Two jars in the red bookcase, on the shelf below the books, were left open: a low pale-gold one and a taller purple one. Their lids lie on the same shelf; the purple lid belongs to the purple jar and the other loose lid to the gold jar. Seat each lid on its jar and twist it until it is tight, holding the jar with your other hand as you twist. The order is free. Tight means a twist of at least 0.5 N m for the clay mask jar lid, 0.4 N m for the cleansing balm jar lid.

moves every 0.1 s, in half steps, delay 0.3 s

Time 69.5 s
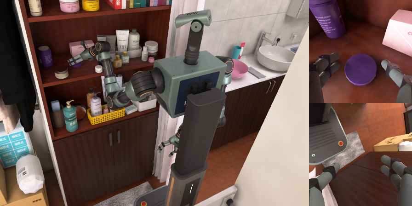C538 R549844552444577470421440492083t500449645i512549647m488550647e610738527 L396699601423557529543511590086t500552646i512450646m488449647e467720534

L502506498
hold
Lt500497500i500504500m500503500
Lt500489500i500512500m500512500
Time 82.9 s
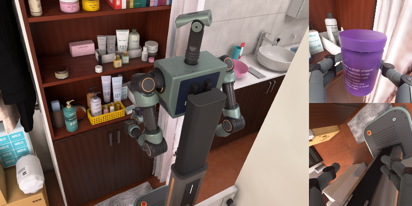C538 R575838538447582478583555504083t500449645i512549647m488550647e629726509 L507781583535523591593501464065t500543645i512461647m488460647e522735466

R486500512520470509500 L541590465489524508500
R482500515520470509500 L543590461487524510500
R477498520520470509500 L542588459488524512500
R473496520518470509500 L540584459488522512500
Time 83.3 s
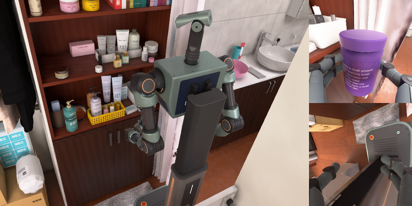C538 R573839540445581478575559531083t500449645i512549647m488550647e629728511 L517802577550531581585503447065t500543645i512461647m488460647e519737472

R467494523518468509500 L541586453484522513500
R465492523518468509500 L539584452484522515500
R463490526517468507500 L537580450484522517500
R460488528515468506500 L539580448483522519500
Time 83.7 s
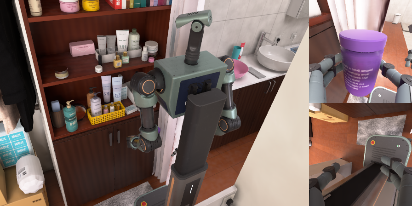C538 R568838545445580477560558555083t500449645i512549647m488550647e626730513 L526822568560543568574504433065t500543645i512461647m488460647e516739478

R460488528515470504500 L542582443481522521500
R465488525512476502500 L538576446481522523500
R475490520508482501500 L530558455485518519500
R482492515506488499500 L521540466488512514500
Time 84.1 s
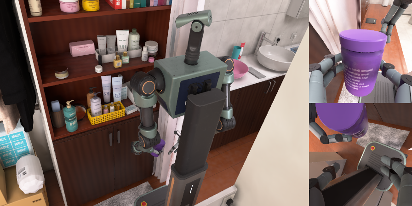C538 R560836551447580474542552575083t500449645i512549647m488550647e620733517 L535841556563558551561503421065t500543645i512461647m488460647e515740485

R489494508504494499500 L511520482
R496496501500498500500
L500498498
hold
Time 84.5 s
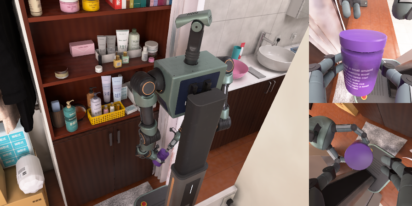C538 R554835555450582472532547582083t500449645i512549647m488550647e615735519 L541853547560570538551502414065t500543645i512461647m488460647e515741491

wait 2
L500500500
R500500498 L498502500
hold
L498498500
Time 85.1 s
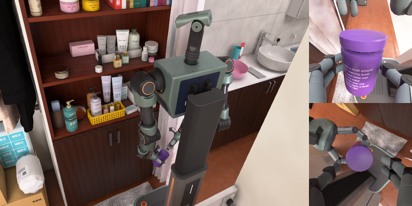C538 R554834555450582472532548582083t500449645i512549647m488550647e614735519 L541853547560571537551502414065t500543645i512461647m488460647e515741491

hold
hold
R495508497t500501500m500499500
R489518492
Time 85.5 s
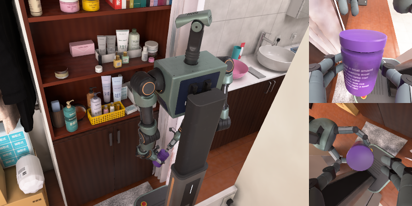C538 R554834555450582472532548582083t500449645i512549647m488550647e614735519 L541854547560571538552502414065t500543645i512461647m488460647e514741492

R484526490
R484528490m500501500
R488524490t500504500i500497500m500498500
R491514493t500501500i500499500m500499500
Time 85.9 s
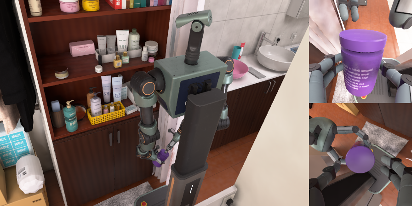C538 R553837554450582472532548582082t500450645i512549647m488549647e613735520 L541854547560571537551502414065t500543645i512461647m488460647e514741492

R495506495t500503500i500497500m500498500
Rt500499500i500499500m500499500
Ri500501500
Rt500502500i500496500m500496500
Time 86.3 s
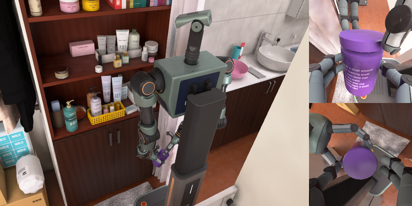C538 R550842552450582472532548582079t500452645i512548647m488549647e610737522 L541854547560570537551502414065t500543645i512461647m488460647e514741492

Rt500510500i500495500m500489500
R500500500m500490500
Rt500498500i500499500m500495500
Rt500504500i500496500
Rt500515498i500488499m500490499
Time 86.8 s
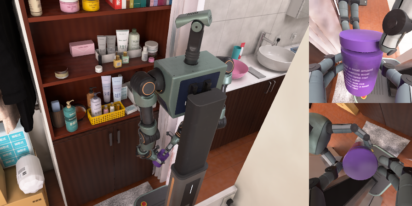C538 R550842552450582472532548582070t500456646i512545647m488542647e609737522 L541854547560570538551502414065t500543645i512461647m488460647e514741492

Rt500526495i500482498m500484497
Rt500527495i500479498m500481497
R500498500496506499500t500528494i500478497m500480496
R500498500476536487500t500526495
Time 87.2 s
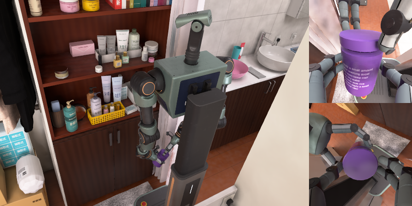C538 R550842552450582472532548582068t500457645i512544646m488540647e609737523 L541854547560571538552502414065t500543645i512461647m488460647e514741492

R502500500456570476500t500525495i500480497m500481497
R502500500447586470500t500524496i500480498m500482497
R500498500445590468500i500481498
R500498500445590468500t500523496m500483497 L498498498500500502500
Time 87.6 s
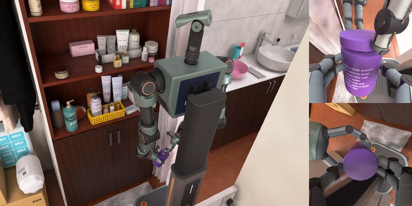C538 R550842552450581471549555568066t500458645i512543646m488540647e609737523 L541854547560571537552501414065t500543645i512460647m488460647e514741492

R500498500445592468500i500482498
R502498500445592468500 L500498498
R502498500442592466500
R502498500442592466500
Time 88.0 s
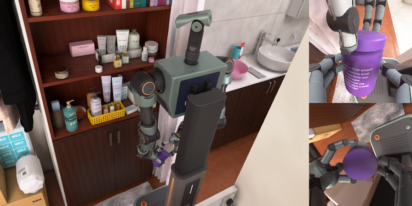C538 R550842552449581471585552497066t500457645i512543646m488540647e609737523 L541854547560571537551502414065t500543645i512460647m488460647e514741492

R500498500445590468500
R502498500445590468500
R502498500445590468500
R502498500442592466500
